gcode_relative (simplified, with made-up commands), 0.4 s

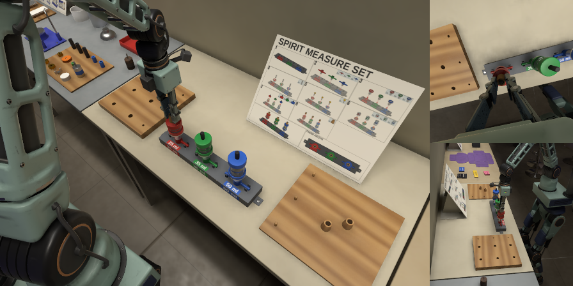R 456 154 1006, 1 0 -100, -13 -99 0, 21. Base. Camera 72 -305 1587, 48 39 -78, 56 -83 -6

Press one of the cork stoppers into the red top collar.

G91 G1 X0.4 Y0.0 Z5.2 A0.0 B0.0 C0.0 S0.0
